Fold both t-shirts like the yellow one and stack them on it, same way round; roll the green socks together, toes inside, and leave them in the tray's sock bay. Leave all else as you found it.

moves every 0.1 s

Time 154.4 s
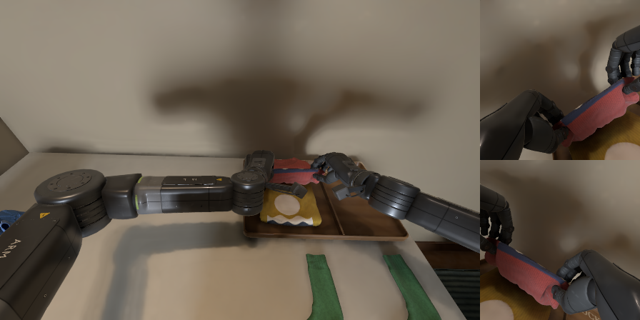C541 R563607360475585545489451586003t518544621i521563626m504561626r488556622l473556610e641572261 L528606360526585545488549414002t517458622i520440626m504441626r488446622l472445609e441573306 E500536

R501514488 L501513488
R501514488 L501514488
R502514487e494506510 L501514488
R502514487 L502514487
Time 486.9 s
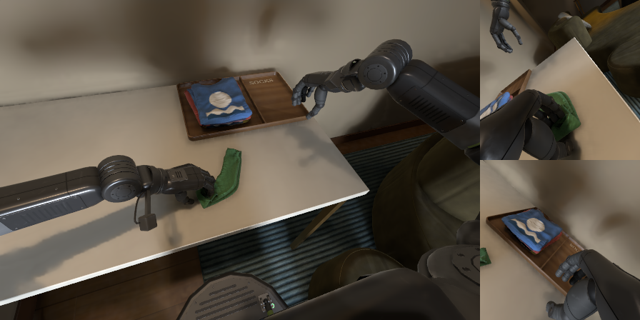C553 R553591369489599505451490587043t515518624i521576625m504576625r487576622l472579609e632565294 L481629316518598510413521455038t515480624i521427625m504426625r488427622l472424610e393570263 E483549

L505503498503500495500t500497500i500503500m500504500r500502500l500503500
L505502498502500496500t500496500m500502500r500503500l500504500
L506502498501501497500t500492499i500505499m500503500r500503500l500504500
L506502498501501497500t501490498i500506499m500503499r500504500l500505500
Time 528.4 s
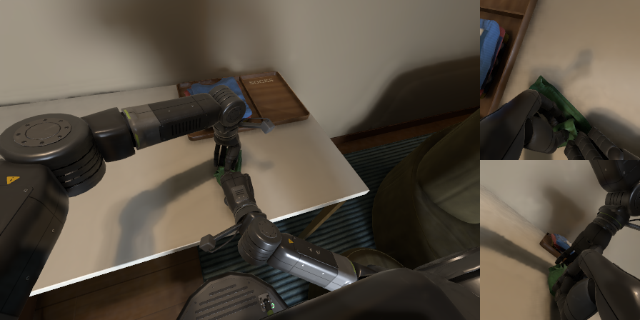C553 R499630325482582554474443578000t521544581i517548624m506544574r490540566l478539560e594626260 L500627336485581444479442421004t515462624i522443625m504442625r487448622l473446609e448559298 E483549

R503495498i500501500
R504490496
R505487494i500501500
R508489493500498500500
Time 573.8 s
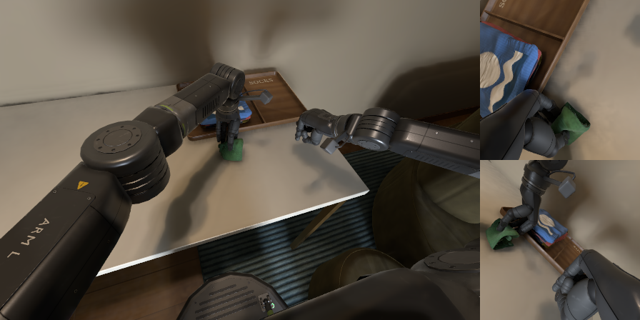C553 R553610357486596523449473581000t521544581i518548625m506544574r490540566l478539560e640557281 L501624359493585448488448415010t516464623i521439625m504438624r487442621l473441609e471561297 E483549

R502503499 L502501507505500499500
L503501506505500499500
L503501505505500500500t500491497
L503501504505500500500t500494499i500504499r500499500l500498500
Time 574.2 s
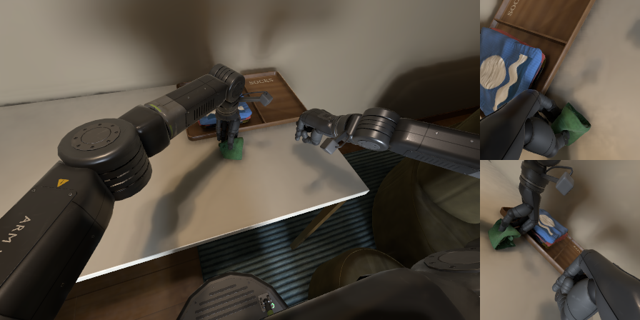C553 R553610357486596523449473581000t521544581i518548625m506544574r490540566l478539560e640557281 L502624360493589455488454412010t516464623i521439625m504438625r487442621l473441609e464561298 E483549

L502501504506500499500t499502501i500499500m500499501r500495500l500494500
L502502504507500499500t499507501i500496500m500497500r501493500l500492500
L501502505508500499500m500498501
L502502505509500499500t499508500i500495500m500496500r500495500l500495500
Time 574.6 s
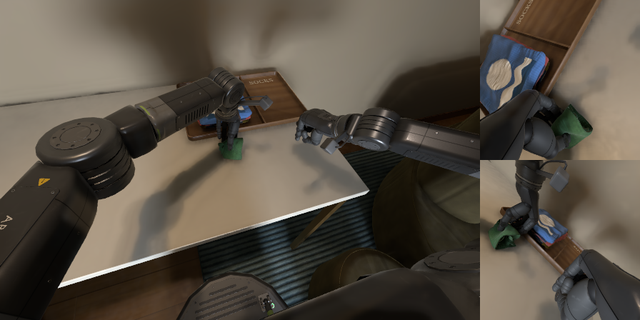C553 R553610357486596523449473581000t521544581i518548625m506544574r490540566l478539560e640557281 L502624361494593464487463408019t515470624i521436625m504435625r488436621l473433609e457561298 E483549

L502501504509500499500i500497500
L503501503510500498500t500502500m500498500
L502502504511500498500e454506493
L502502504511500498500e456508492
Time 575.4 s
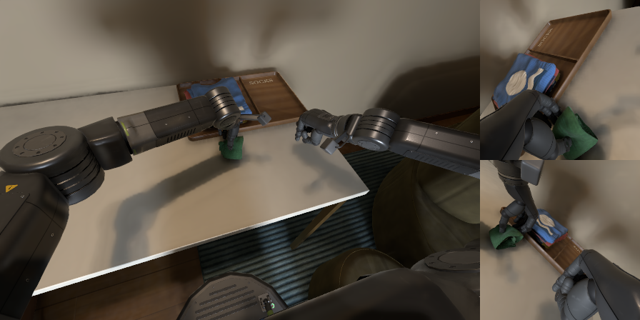C553 R553610357486596523449473581000t521544581i518548625m506544574r490540566l478539560e640558281 L502624363498600492486492401026t515474624i521433625m504433625r487433621l473431609e444564296 E483549

L501503501511500498500t501491498i500504499m500503499
L502503501511500498500t501486497i499507499m500504499
L501502501510500499500t501491498r500502500l500502500
L501502501506500500500t500497500i500502500r500502500l500502500
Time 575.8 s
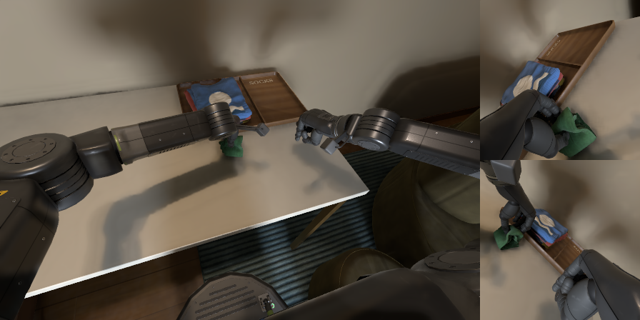C553 R553610357486596523449473581000t521544581i518548625m506544574r490540566l478539560e640558281 L502624364501600507486507401011t516463622i521438624m504436625r487438621l473436609e439567295 E483549

Lt500501500r500503500l500503500
Lt500502500m500501500
L502502501500500500500t500502500l500502500
Lt500502501i500499500
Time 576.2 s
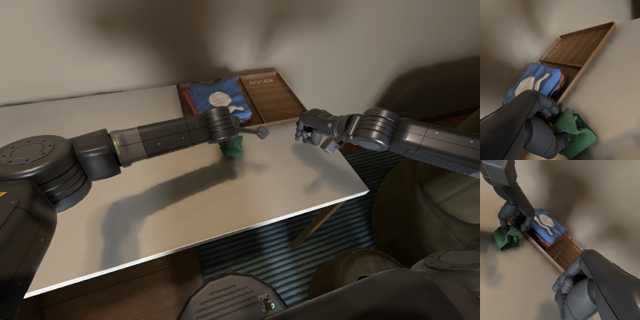C553 R553610357486596523449473582000t521544581i518548625m506544574r490540566l478539560e640557281 L502624364501600509486510401014t515467623i521438625m504437625r487441621l473439609e439567295 E483549

Lt500502501
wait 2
Lt500501500
L501501502i500499500m500499500l500499500
L501501504501500500500t500503501i500498501m500498501r500496500l500495500
L502500505502500500500t500506501i500495501m500494501r500490500l500491500
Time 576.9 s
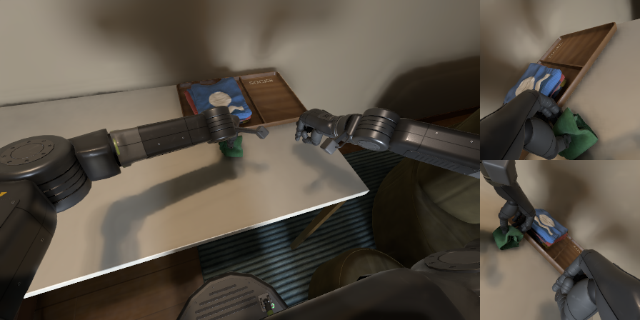C553 R553610357486596523449473581000t521544581i518548625m506544574r490540566l478539560e640557281 L502624364501599510486510401020t515470624i521435625m504435625r487439621l473436609e439567295 E483549

L503500504503500500500t500507500i500495500m500494500r500490500l500491500
L503500503504500500500i500496500r500493500l500493500
L502500502505500499500t500504500i500497500m500497500r500496500l500495500
L501500502506500499500
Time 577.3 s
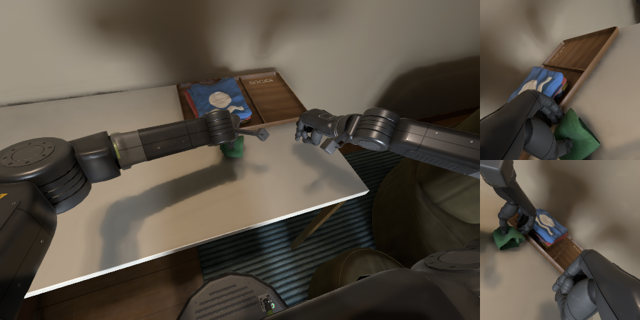C553 R553610357486596523449473581000t521544581i518548625m506544574r490540566l478539560e640558281 L502623365502599516486516402032t515477624i521430625m504430625r487429621l473427609e438568294 E483549

L501500501506500499500e470500491
L501500500507500499500i500499500m500499500r500499500
L501500500508500499500
L502501499509500499500
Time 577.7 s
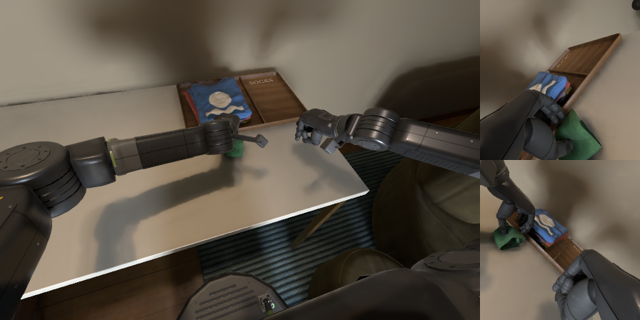C553 R553610357486596523449473582000t521544581i518548625m506544574r490540566l478539560e640557281 L503622365503597525487525404034t515478625i521429625m504429625r487428621l473426609e436569293 E483549

L502501499509500499500
L501500499509500499500l500499500
L501500499509500499500
L502500499508500499500
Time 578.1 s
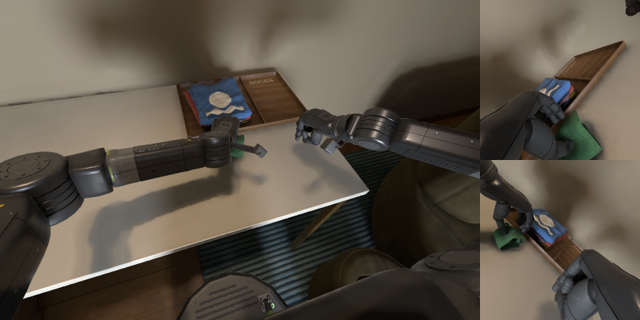C553 R553610357486596523449473581000t521544581i518548625m506544574r490540566l478539560e640557281 L503622365505592538487539409034t515478625i521429625m504428625r487428622l472426609e433573292 E483549

L502499499507500499500
L502498498505500499500
L502498496e473497491
L502497495
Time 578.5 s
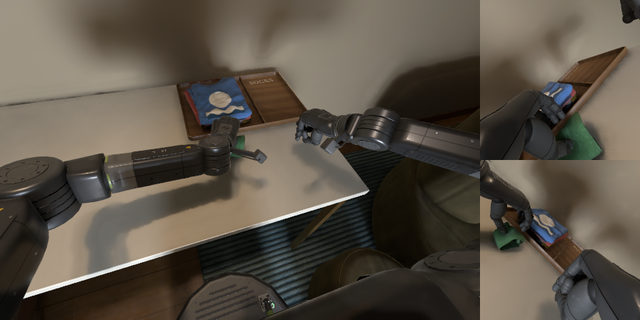C553 R553610357486596523449473582000t521544581i518548625m506544574r490540566l478539560e640557281 L503620364506590544488544411034t515478625i521429625m504428625r487428622l472426609e432575291 E483549

L502497494
L502499495
L502501498497500501500
L502504500494500501500
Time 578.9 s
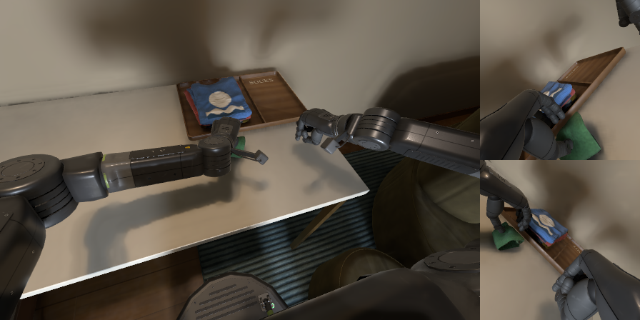C553 R553610357486596523449473581000t521544581i518548625m506544574r490540566l478539560e640557281 L503619362506591541487542410034t515478625i521429625m504428625r487428622l472426609e431574291 E483549

L502505502492500502500
L502506502491500502500
L502505503491500501500
L502506503492500501500
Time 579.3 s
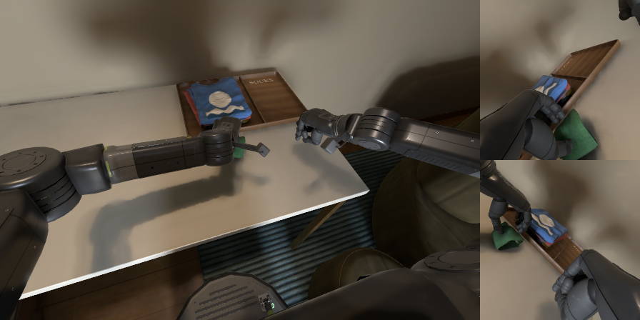C553 R553610357486596523449473582000t521544581i518548625m506544574r490540566l478539560e640557281 L504621362504595530487530406034t515478625i521429625m504428625r487428622l472426609e433571292 E483549

L502507503494500501500
L502508502495500501500
L501509503495500501500
L501508502496500501500
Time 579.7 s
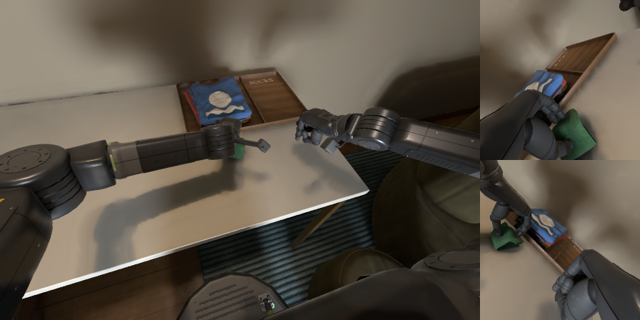C553 R553610357486596523449473582000t521544581i518548625m506544574r490540566l478539560e640557281 L504624362503597523486523404034t515478625i521429625m504428625r487428622l472426609e435571293 E483549

L501505502
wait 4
L502502501
L502503501
hold
hold
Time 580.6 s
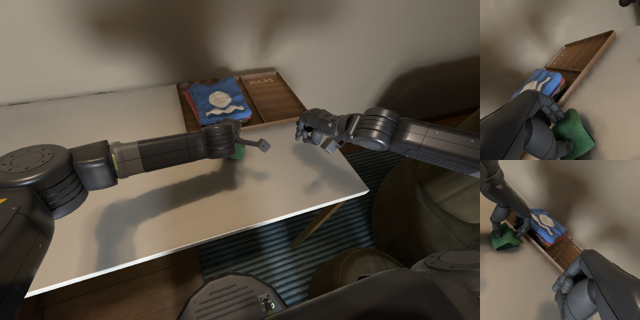C553 R553610357486596523449473581000t521544581i518548625m506544574r490540566l478539560e640557281 L504625362503598522486522403034t515478625i521429625m504428625r487428622l472426609e436571293 E483549

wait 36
L501504501503500500500
L501505500507500499500e472504489
L501506499507500499500
L501504500504500499500
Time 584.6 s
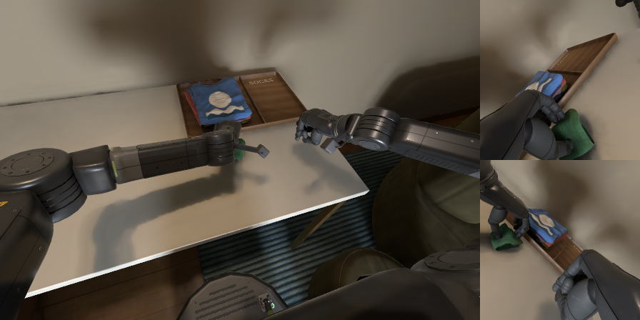C553 R553610357486596523449473581000t521544581i518548625m506544574r490540566l478539560e640557281 L504626362504596529487529405034t515478625i521429625m504428625r487428622l472426609e435573292 E483549

L501502501
L501498501501500500500t500501500
L501496501
L501494501
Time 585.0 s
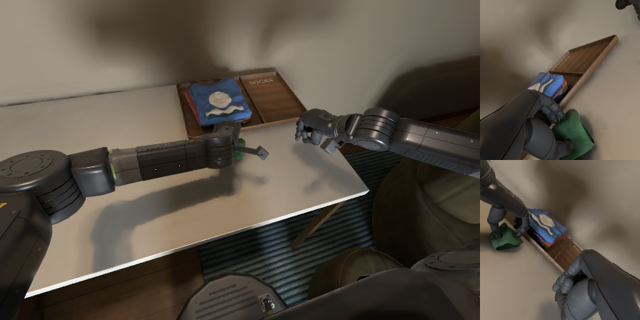C553 R553610357486596523449473582000t521544581i518548625m506544574r490540566l478539560e640557281 L504625362504595530487530406035t515478625i521429625m504428625r487428622l472426609e434573292 E483549

L502492501499500500500
L502491501498500500500
L502490502497500501500
L502490502497500501500
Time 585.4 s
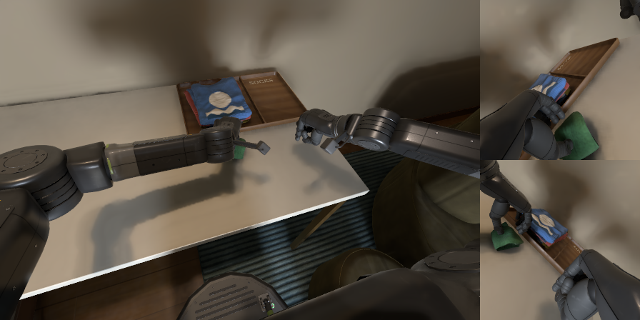C553 R553610357486596523449473582000t521544581i518548625m506544574r490540566l478539560e640557281 L504621362504596528487528405035t515479625i521429625m504428625r487428622l472426609e434570293 E483549

L502489502
L501490501498500500500
L501493501
hold
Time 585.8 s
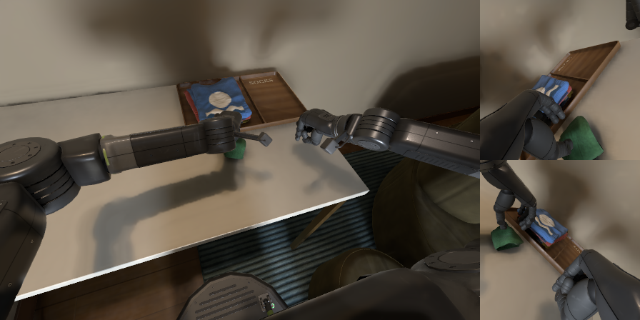C553 R553610357486596523449473581000t521544581i518548625m506544574r490540566l478539560e640557281 L504616362504597526487526404035t515479625i521429625m504428625r487428622l472426609e434567294 E483549

hold
L496498497499500501500i500499500m500499500r500499500e469492491
L490493492499501501500t500501500l500499500
L486489489499501500500i500499500
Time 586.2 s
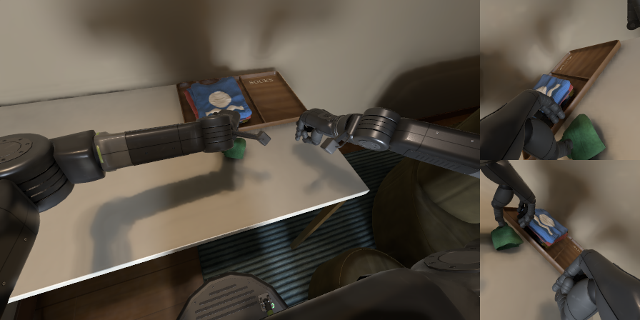C553 R553610357486596523449473582000t521544581i518548625m506544574r490540566l478539560e640557281 L502615360503597525486525404036t515479625i521428625m504428625r487427622l472425609e432565293 E483549

L485487487498501500500i500499500m500499500r500499500l500499500
L484487486498501500500t500501500i500499500
L483487485498502501500i500499500m500499500r500499500l500499500
L481488484t500501500i500499500e452487476
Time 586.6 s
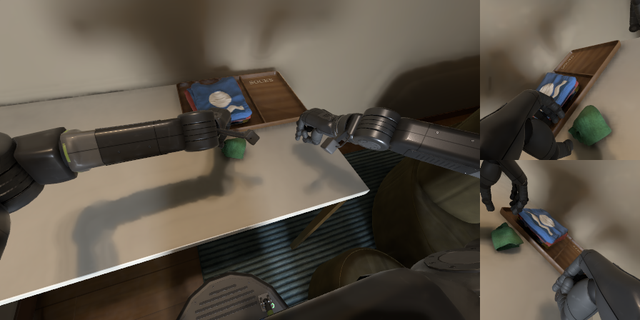C553 R553610357486596523449473581000t521544581i518548625m506544574r490540566l478539560e640557281 L495609354504597523484523404038t515480625i521427625m504427625r487426622l472424609e423561290 E483549

L479488483t500501500i500499500m500499500r500499500l500499500e452486474
L478489482499501500500
L477492482498501500500t500501500i500499500m500499500r500499500l500499500
L476492481
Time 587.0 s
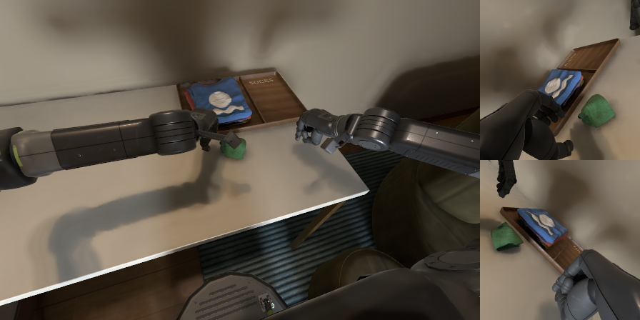C553 R553610357486596523449473581000t521544581i518548625m506544574r490540566l478539560e640557281 L486605347504598521483522404040t515480625i521426625m504426625r487425622l472423609e413557285 E483549

L474493480498500501500t500501500m500499500r500499500l500499500
L474493479
L473494479t500501500i500499500l500499500e453490456
L473494479499500500500
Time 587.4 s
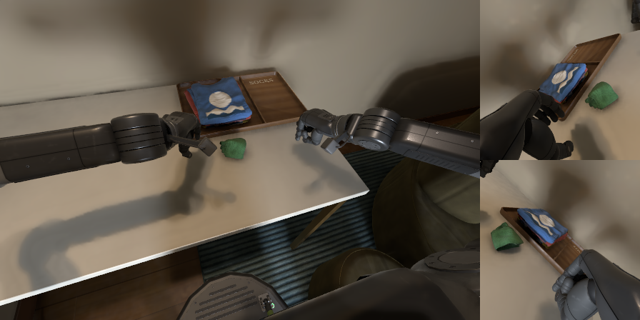C553 R553610357485596523449473581000t521544581i518548625m506544574r490540566l478539560e640557281 L476602340503598520483520404041t515481625i521425625m504425625r487425622l472423609e403554277 E483549

L472494479m500499500r500499500
L473495479498499500500
L473495480
L474496480
